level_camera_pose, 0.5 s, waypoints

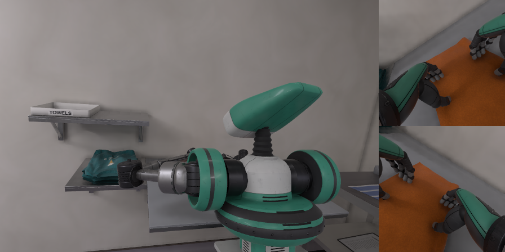R 231 513 1104, -20 98 0, -21 -4 98, 56, tips 15 11 125, 21 82 125, 4 82 125, -13 83 121, -28 85 109. L 95 510 1083, 20 98 8, 10 6 -99, 56, tips 15 -11 124, 21 -82 125, 4 -82 125, -13 -83 122, -27 -85 109. Base. Camera 1354, 2 19 98, 100 -9 0
R558628526480598500479496598056t500500500i500500500m500500500r500500500l500500500 L524627521520598508510506401056t500500500i500500500m500500500r500500500l500500500 B500500500

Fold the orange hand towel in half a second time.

R558630526480598499479496598047t500505499i500495500m500497500r500490500l500490500 L524629521520598508510506401055r500501500
